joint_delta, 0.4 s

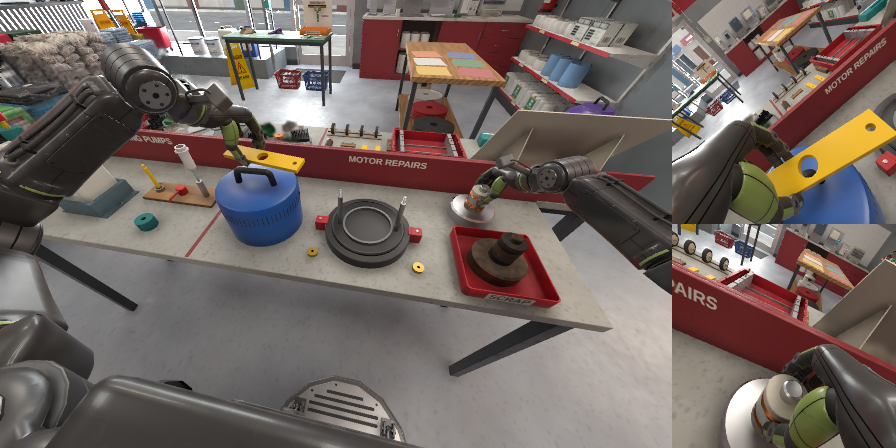R joints 75 47 -74 67 71 -45 30, 683 -308 88, 15 23 -96, 99 -7 13, 47, tips 16 16 124, 21 78 125, 4 79 125, -12 72 122, -28 74 109. L joints 80 66 -54 108 73 -76 31, 520 293 252, 14 -8 -99, -98 16 -15, 34, tips 15 -21 124, 24 -70 126, 7 -71 125, -10 -43 56, -22 -42 51. Torso joints 354. Base. Camera 100 15 522, 66 13 -74, 19 -98 0

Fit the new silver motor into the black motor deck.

R521506491512504488509485t505548481i499471492m501482496r500500500l500500500 L500502501503501500501485t503472491i498515496m499513496r500500500l501501501 B500500500
